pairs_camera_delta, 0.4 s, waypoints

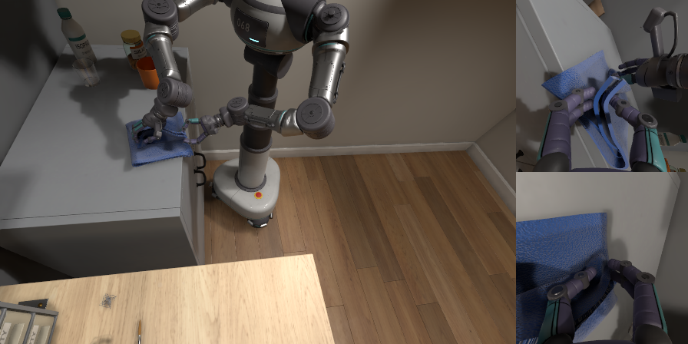R -316 -88 675, -67 59 44, -66 -21 -72, 13, tips 0 -12 95, 8 12 96, -8 13 97. L -208 -102 701, -91 42 -6, -34 -81 -48, 13, tips 0 12 95, 8 -12 96, -8 -12 96. Camera 1480, 10 -56 -82

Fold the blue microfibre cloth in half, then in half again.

R: position x=+0 y=+0 z=-1 rotation rx=+0.0 ry=+0.0 rz=-0.1 grip=+15 thumb thumb_x=+0 thumb_y=-8 thumb_z=+1 index index_x=+0 index_y=+8 index_z=+0 middle middle_x=+0 middle_y=+7 middle_z=+0 | L: position x=+0 y=+0 z=+0 rotation rx=-0.2 ry=+0.0 rz=+0.0 grip=+14 thumb thumb_x=+0 thumb_y=+7 thumb_z=+1 index index_x=+0 index_y=-7 index_z=+1 middle middle_x=+0 middle_y=-6 middle_z=+0
